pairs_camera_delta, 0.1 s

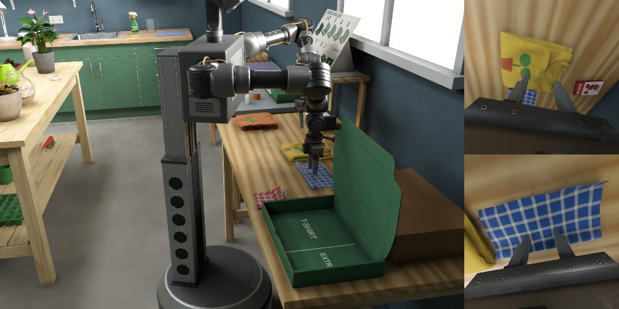R 335 60 1820, 2 91 41, 15 40 -90, 46. L 351 -137 2016, 8 96 28, 99 -12 11, 51. Base. Camera 1658, -2 -91 -41

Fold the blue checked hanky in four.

R: position x=+0 y=+6 z=+3 rotation rx=+0.0 ry=+0.1 rz=-0.1 | L: position x=-2 y=-1 z=+3 rotation rx=+0.2 ry=+0.1 rz=-0.2 | base forward=+0 left=+0 turn_left=+0.0
